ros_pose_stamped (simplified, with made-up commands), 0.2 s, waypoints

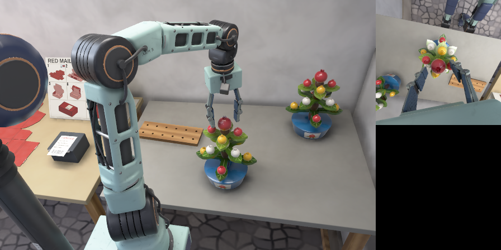R 417 -169 289, 1 -1 -100, -43 90 -1, 70. Base. Camera -313 -261 890, 73 22 -64, 20 -97 -10
pose: {position: {x: 0.4171, y: -0.1687, z: 0.2891}, orientation: {x: -0.219, y: 0.976, z: -0.003, w: 0.002}}
gripper: {position: 0.0701}
base: {forward: 0.0000, left: 0.0000, turn_left: 0.000}

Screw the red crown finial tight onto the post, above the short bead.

pose: {position: {x: 0.4074, y: -0.1655, z: 0.3261}, orientation: {x: -0.217, y: 0.976, z: -0.004, w: 0.001}}
base: {forward: -0.0002, left: -0.0001, turn_left: 0.000}
